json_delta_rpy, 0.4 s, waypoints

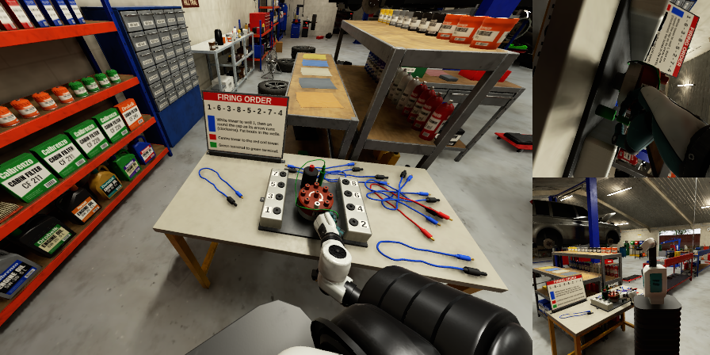R 270 -457 62, 7 -89 -45, 100 9 -2, 6, tips 17 29 107, 21 58 108, 7 43 66, -9 40 59, -21 39 53. Base. Head -30 42. Camera 73 -45 651, 63 -37 -69, -50 -87 1

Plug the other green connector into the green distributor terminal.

{"arm": {"position": {"x": 7.3, "y": -2.2, "z": 6.7}, "rotation": {"roll": 0.9, "pitch": -1.1, "yaw": 12.5}, "grip": 0.16, "thumb": {"thumb_x": 0.0, "thumb_y": -2.0, "thumb_z": -1.0}, "index": {"index_x": -6.1, "index_y": 13.5, "index_z": -0.9}, "middle": {"middle_x": 0.0, "middle_y": -0.1, "middle_z": 6.9}, "ring": {"ring_x": -0.7, "ring_y": -0.2, "ring_z": 4.3}, "little": {"little_x": 0.3, "little_y": 0.3, "little_z": 5.8}}, "base": {"forward": 0.0, "left": -0.1, "turn_left": 0.0}}
